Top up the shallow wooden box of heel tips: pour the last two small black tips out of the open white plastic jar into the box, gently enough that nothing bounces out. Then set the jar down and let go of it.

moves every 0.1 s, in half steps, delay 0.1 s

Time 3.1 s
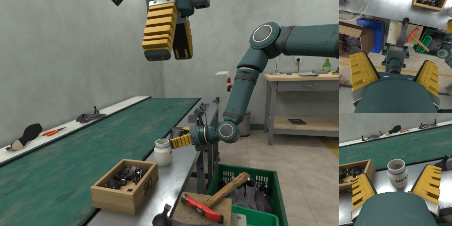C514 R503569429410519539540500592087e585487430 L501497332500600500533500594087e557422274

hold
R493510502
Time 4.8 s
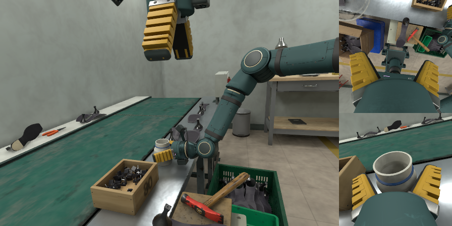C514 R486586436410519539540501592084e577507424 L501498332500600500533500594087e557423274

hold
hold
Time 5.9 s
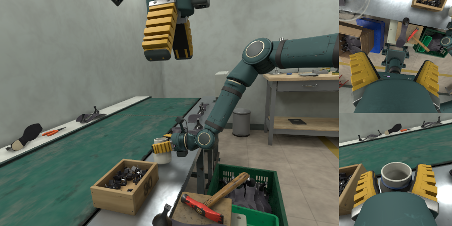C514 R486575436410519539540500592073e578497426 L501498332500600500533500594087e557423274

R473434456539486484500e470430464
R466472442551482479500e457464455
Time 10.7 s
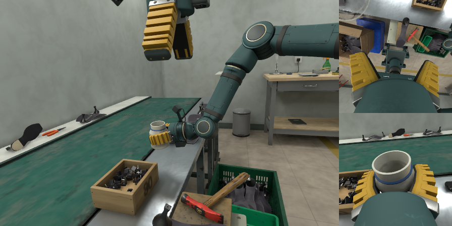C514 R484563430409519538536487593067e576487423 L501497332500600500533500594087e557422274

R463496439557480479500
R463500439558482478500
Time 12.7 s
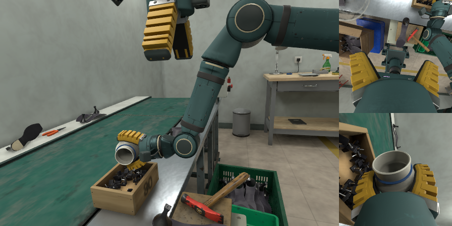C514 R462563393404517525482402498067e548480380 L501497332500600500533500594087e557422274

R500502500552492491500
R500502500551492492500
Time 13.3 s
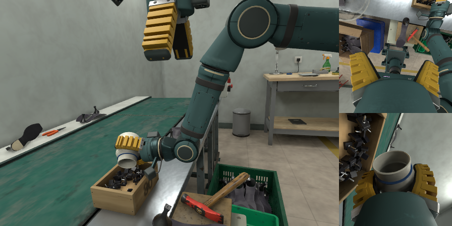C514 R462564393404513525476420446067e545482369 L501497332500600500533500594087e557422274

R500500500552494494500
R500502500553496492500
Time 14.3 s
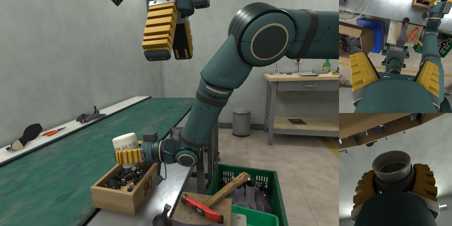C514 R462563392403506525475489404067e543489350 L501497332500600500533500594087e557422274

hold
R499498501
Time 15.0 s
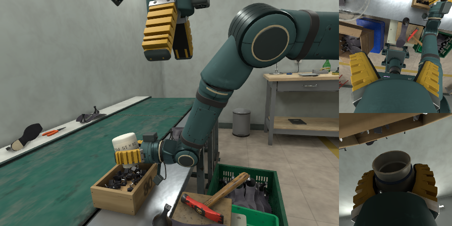C514 R462563393403506525475491404067e542489350 L501498332500600500533500594087e557422274

R501500501455502508500
R500500500438504511500
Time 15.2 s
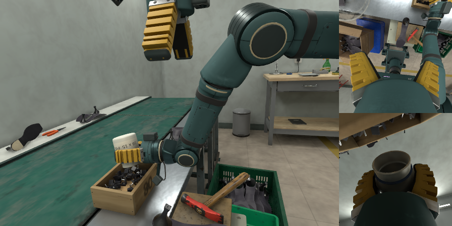C514 R462563393403506525474480406067e543489351 L501497332500600500533500594087e557422274

R500498500428504513500e506474549
R500496500423506513500
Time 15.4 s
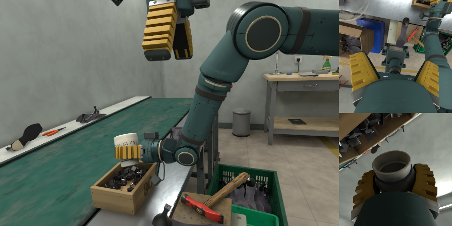C514 R462563393404508525474457414067e543486356 L501497332500600500533500594087e557422274

R503496503423506513500
R505496510421508512500
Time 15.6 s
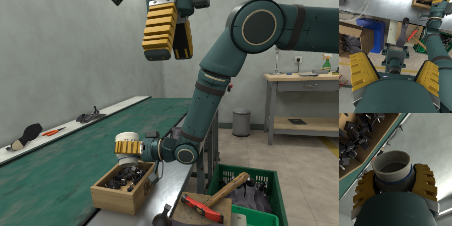C514 R462563393404510525475434429067e544484361 L501497332500600500533500594087e557421274

R511498518423508513500
R515496528423510513500e520482570
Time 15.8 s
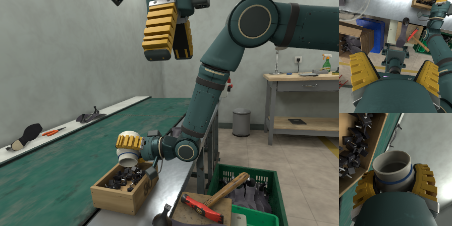C514 R463563394404513525476416451067e545481368 L501498332500600500533500594087e556421274

R521498536423512513500e523486570
R524500541423512513500
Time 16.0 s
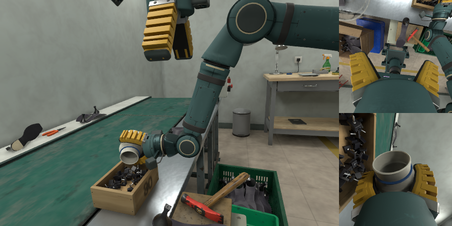C514 R464562397404515525479405477067e547479376 L501498332500600500533500594087e556421274

R529500551424514515500
R531500555426516516500
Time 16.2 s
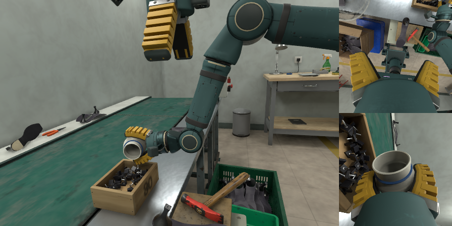C514 R467562401405517525483401505067e550478383 L501498332500600500533500594087e557422274

R534498558424520517500
R534500558427520520500e540504572
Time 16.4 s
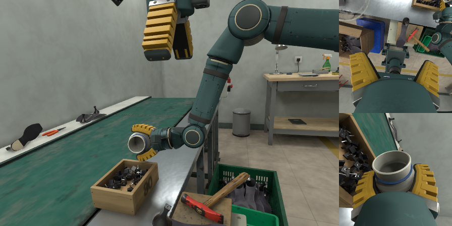C514 R470562407405519526490406532067e554478392 L501497332500600500533500594087e557422274

R535500559427520523500
R535502559427520523500
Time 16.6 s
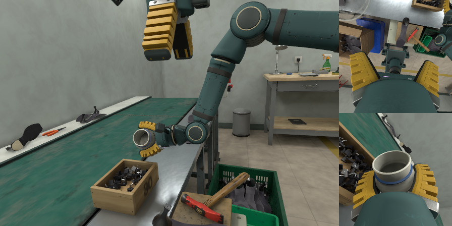C514 R474562413406519529500417555067e558478400 L501497332500600500533500594087e557422274

R535500559427522523500
R532502557429522524500
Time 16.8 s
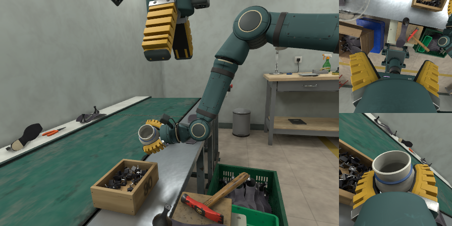C514 R478562419407519531511434575067e563479407 L501498332500600500533500594087e557422274

R531506552429524527500e546524556
R528516550432524527500e542532549
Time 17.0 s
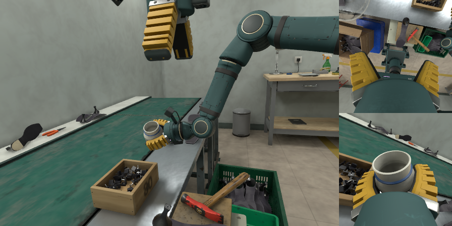C514 R481563425408519534523457587067e568481414 L501497332500600500533500594087e557422274

R524548541440520524500e533556541
R520578535453516519500e524580533
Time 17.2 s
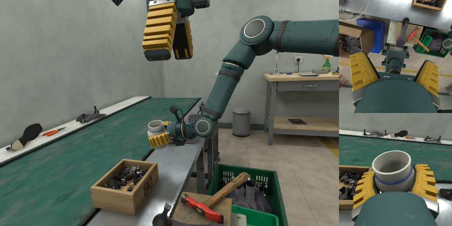C514 R484564430409519537533480592067e573484419 L501497332500600500533500594087e557422274

R514590521471510511500e511586518
R506576508489504506500e499572501 Le500500500
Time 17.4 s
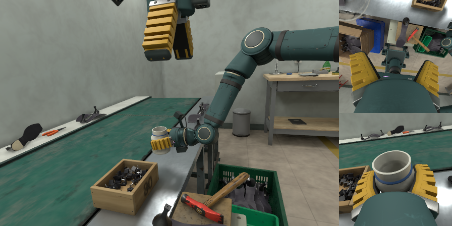C514 R485574433410519539539497592067e575492423 L501497332500600500533500594087e557422274

R501556499
R501542499
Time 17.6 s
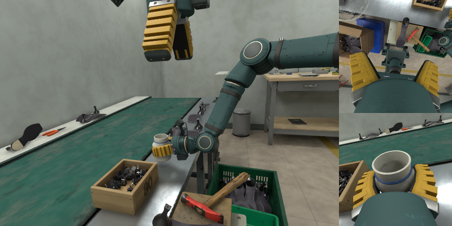C514 R486581433410519539540500592067e575499423 L501498333500600500533500594087e557422274

R500528500
R500518500
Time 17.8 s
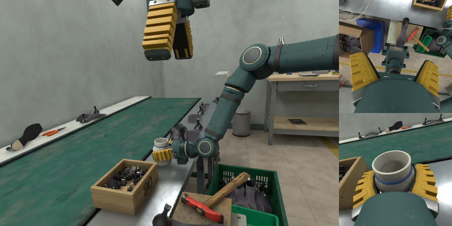C514 R486585433410518539540500592067e575504423 L501497332500600500533500594087e557422274

R500506500
hold
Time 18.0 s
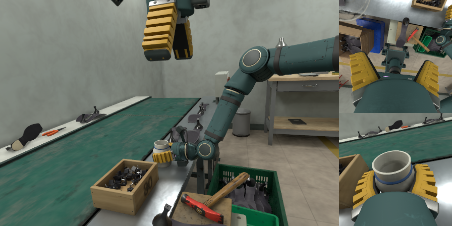C514 R486586433410518539539500592067e574506423 L501498332500600500533500594087e557422274

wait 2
R500502500500500500515
hold
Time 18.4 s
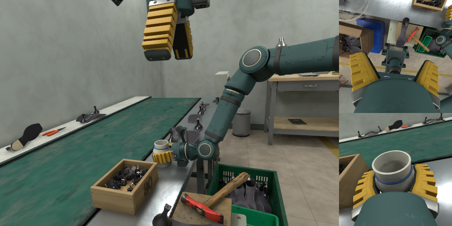C514 R486586433410519539539500592067e574506423 L501497332500600500533500594087e557422274

hold
hold
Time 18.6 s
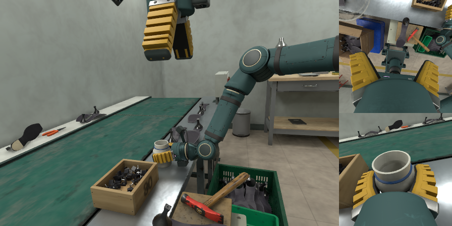C514 R486586433410519539539500592078e574506423 L501497332500600500533500594087e557422274

hold
hold
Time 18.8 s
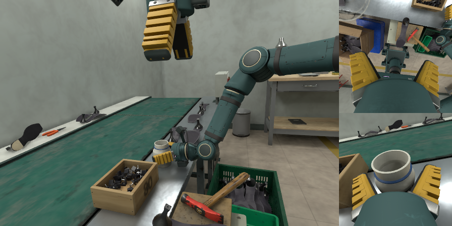C514 R486586433410519539539500592087e574506423 L501498332500600500533500594087e557422274

R504496498
R514492494
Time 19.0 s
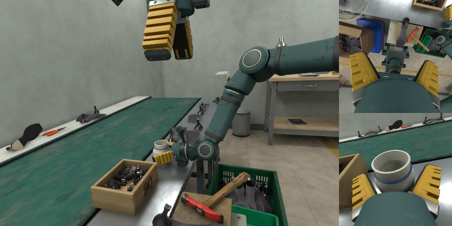C514 R486586433410519539539500592087e574506423 L501497332500600500533500594087e557422274

R529482489
R547468481
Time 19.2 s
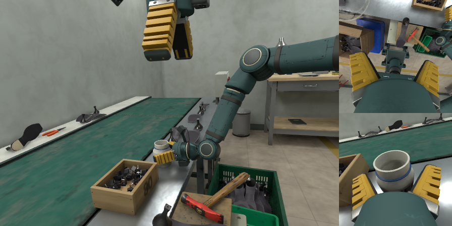C514 R488585433410519539539500592087e575505423 L501498332500600500533500594087e557422274

R558454475
R562440470e528428517
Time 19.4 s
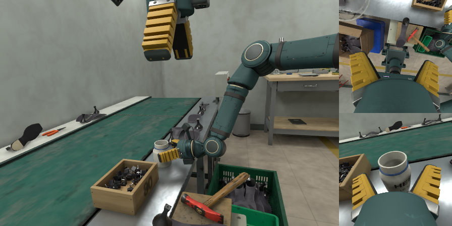C514 R493581430410519539540500592087e577501425 L501498333500600500533500594087e557422274

R557436473e525430512
R551436477e523434507
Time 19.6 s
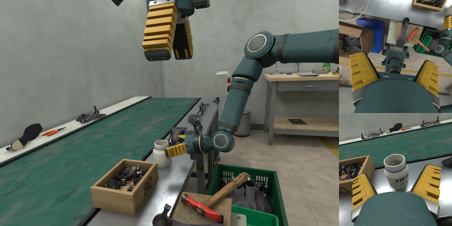C514 R499575427410519539540500592087e580494427 L501498332500600500533500594087e557422274

R543446483
R529462489
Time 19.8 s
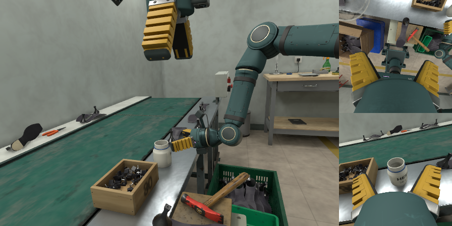C514 R505569425410519539540500592087e582487428 L501497332500600500533500594087e557422274

R515478492
hold
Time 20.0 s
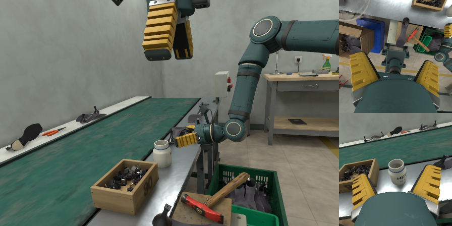C514 R507565424410519539540500592087e584483428 L501497332500600500533500594087e556422274

hold
hold
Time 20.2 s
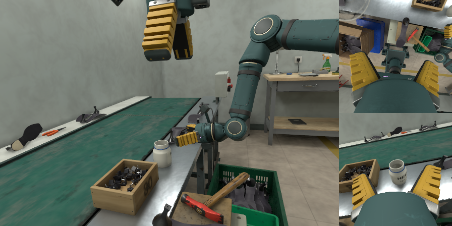C514 R508565424410519539540500592087e585482428 L501498332500600500533500594087e556422274

hold
hold
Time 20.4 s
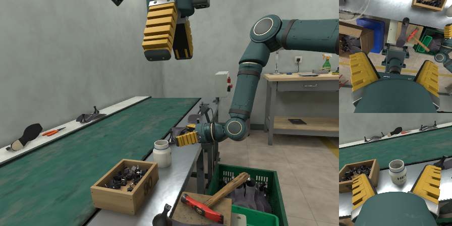C514 R508565424410519539540500592087e585482428 L501498332500600500533500594087e557422274

hold
hold
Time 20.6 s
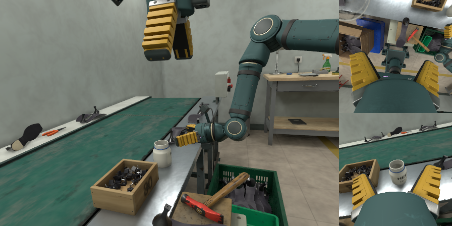C514 R508565424410519539540500592087e585482428 L501497332500600500533500594087e557422274

hold
hold
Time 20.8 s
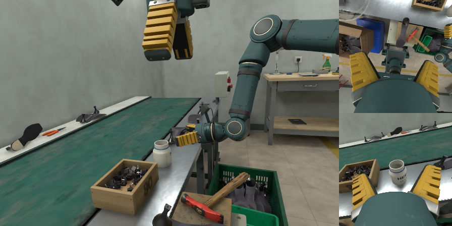C514 R508565424410519539539500592087e585482428 L501497332500600500533500594087e557422274

done
